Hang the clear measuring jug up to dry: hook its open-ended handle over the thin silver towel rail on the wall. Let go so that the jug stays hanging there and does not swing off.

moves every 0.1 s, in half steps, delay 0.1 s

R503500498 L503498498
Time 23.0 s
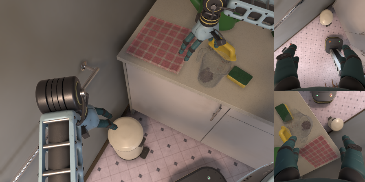C562 R552655376500600500409500458112t519434631i519566631m481566631r481434631e620612341 L461638293500600500590500543111t519566631i519434631m481434631r481566631e476598219

Rt500498499i500503499m500503499r500497499
Rt500490495i500511495m500511495r500489495
Rt500480489i500520489m500520489r500480489
Rt500475484i500525484m500525484r500475484
Rt500480486i500520485m500520485r500480485
hold
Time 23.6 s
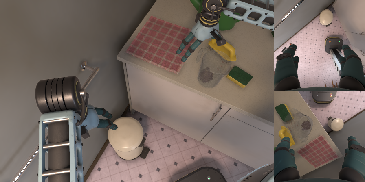C562 R552655376500600500409500458112t519412619i519586620m481586620r481414620e620612341 L461638293500600500590500543111t519566631i519434631m481434631r481566631e476598219

hold
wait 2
Lt500502499i500498499m500498499r500502499
Lt500510495i500490495m500490495r500510495
Lt500520489i500480489m500480489r500520489
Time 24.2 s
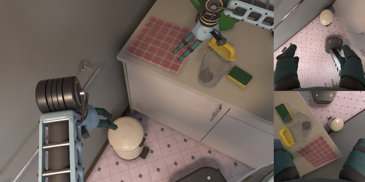C562 R552655376500600500409500458112t519405613i519594613m481594613r481406613e620612341 L461638293500600500590500543111t519567631i519433631m481433631r481567631e476598219

Lt500524484i500475484m500475484r500525484
Lt500519486i500479485m500479485r500521485
Lt500511491
hold
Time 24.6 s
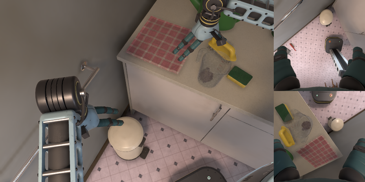C562 R552655376500600500409500458112t519405613i519594613m481594613r481406613e620612341 L461638293500600500590500543111t519593614i519408615m481408615r481592615e476598219

Li500498498m500498498r500502498
hold
R506500499
R512504500500498500500t500502501i500499501m500499501r500501501
R529514502497492499500t500511507i500491506m500491506r500509506
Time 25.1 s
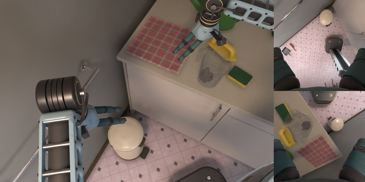C562 R552655376500600500409500458112t519406613i519594613m481594613r481406613e620612342 L460638293500600500590500543111t519595613i519406613m481406613r481594613e476598219

R553528504494484497500t500506505i500490508m500490508r500510508
R578544508491478496500t500504503i500495503m500495503r500505503
R598558511489472493500t500504502
R603562510489470493500t500516509i500483510m500483510r500517510
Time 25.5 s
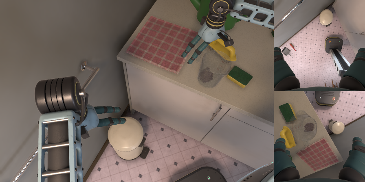C562 R563661377502600496415500448112t519413619i519587619m481587619r481413619e630615345 L460638293500600500590500543111t519595613i519406613m481406613r481594613e476598219

R596556510489472493500t500504502i500497501m500497501r500503501
R575544506492478493500
R549528504494486494500i500503497m500503497r500497497
R526514501
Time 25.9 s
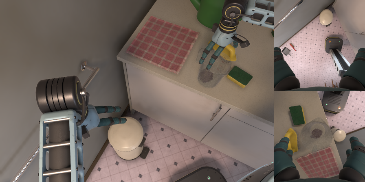C562 R576670378507599492423500436112t519418621i519582621m481582621r481418621e640618346 L461638293500600500590500543111t519595613i519406613m481406613r481594613e476598219

hold
hold
R503500498
hold
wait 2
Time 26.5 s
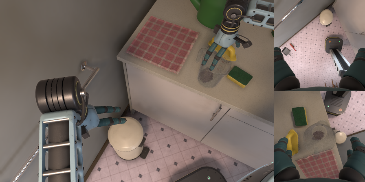C562 R577670378508599491424501435112t519418621i519582621m481582621r481418621e641619347 L461638293500600500590500543111t519595613i519406613m481406613r481594613e476598219

hold
R503498498
R505498497
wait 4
R502502499
R502510499
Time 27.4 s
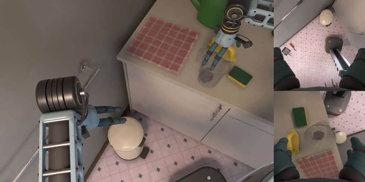C562 R578670378508599491424501435112t519418621i519582621m481582621r481418621e641619347 L461638293500600500590500543111t519595613i519406613m481406613r481594613e476598219

R503524498
R503540498i500499500m500499500r500501500
R503552498t500504502i500494503m500494503r500506503
R503560498t500505503i500496503m500496503r500504503
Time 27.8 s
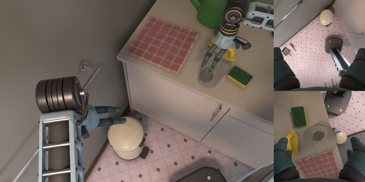C562 R578675378508599491424501435112t519418621i519581621m481581621r481419621e641621347 L461638293500600500590500543111t519595613i519406613m481406613r481594613e476598219

R503562498t500504502i500494503m500494503r500506503
R503556498t500504503i500498502m500498502r500502502
R503542498t500502501i500497501m500497501r500503501
R503526498t500506503i500491504m500491504r500509504
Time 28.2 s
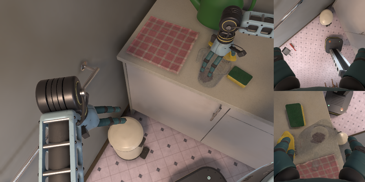C562 R578685378508599491424501435112t519423624i519576624m481576624r481424624e642625348 L461638293500600500590500543111t519595613i519406613m481406613r481594613e476598219

Rt500501501i500498501m500498501r500502501
Rt500506503i500491504m500491504r500509504
Rt500510504i500485506m500484506r500515506
Rt500509503i500487505m500486505r500514505
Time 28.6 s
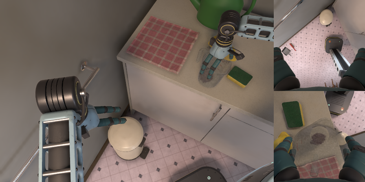C562 R578687378508599491424501435112t519427627i519570627m481572626r481428626e642626348 L461638292500600500590500543111t519595613i519406613m481406613r481594613e476598219

Rt500507502i500488504m500486505r500515505
Rt500506502i500487504m500485505r500518506
hold
Rm500485505
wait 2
R502496499 L502500499
R502488499 L500502500502502499500t500493505i500507505m500507505r500494505
R502466499 L497510502507508496500t500495504i500503503m500503503r500497503
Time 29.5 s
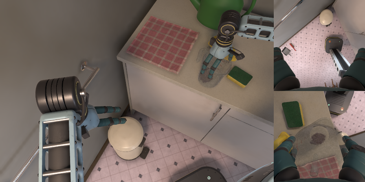C562 R578687378508599491424500435112t519433628i519566629m481568628r481430627e642625348 L461638293500600500590500543111t519595613i519406613m481406613r481594613e476598219

R501444497 L493516504512514493500t500490508i500516512m500516512r500484512
R499424494 L493526508521524488500t500495503i500505503m500505503r500496502
R492416491500502500500 L498536513526530485500t500496502i500502501m500502501
R481426483498506501500 L506542519532534484500t500498500i500500498m500500498r500500498
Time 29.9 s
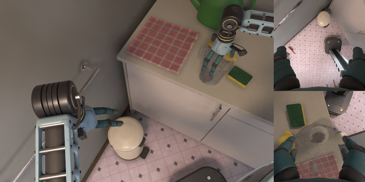C562 R578678378508599491424500436112t519432628i519566629m481568628r481430627e641621347 L459641294506600507594492534111t519585620i519416621m481416621r481585621e473604216

R467444475500512500500 L519546526537536484500t500497502i500504502m500504502r500495503
R450464464500518500500 L537548532542538485500t500484508i500525512m500525512r500475512
R437476455500522500500 L552548535545538486500t500495503i500506504m500506504r500493504
R427482450500526500500e442486492 L567548540548538487500t500503498i500497498m500497498r500503498
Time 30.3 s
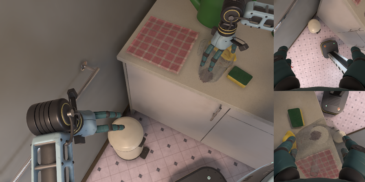C562 R571669374507599491419500441112t519432628i519566629m481568628r481430627e636618346 L463649299518595526597479510111t519577624i519425625m481425625r481575625e469616211

R422484444500528500500e437484487 L578548543550536487500
R419484443500530500500 L591548547556534489500
R418486441500530500500 L602548550559532489500
R418484441501530502500 L611548554561528490500
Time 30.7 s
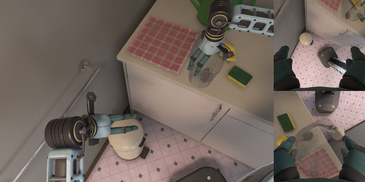C562 R557666365506599489410501456112t519432628i519566629m481568628r481430627e625615344 L476658308532583546595473482111t519583621i519418621m481418621r481582621e467633207

R418484441501530502500 L617550555564526491500
R419484443501530502500 L621550555567522492500e514590485
R419486443499528503500 L622550552570518494500e518582483
R424486447501526502500 L617548548572512493500
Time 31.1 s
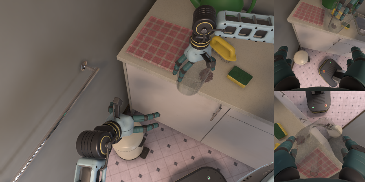C562 R543664355504599489404501472112t519432628i519566629m481568628r481430627e613614340 L495666318544560567589480460111t519583620i519417621m481417621r481583621e469648205

R433488451501524502500 L607546542570508494500
R448488461501520502500 L590540532562504495500
R462492471501514502500 L571532524549502497500
R477494481498510501500 L549520513533500497500
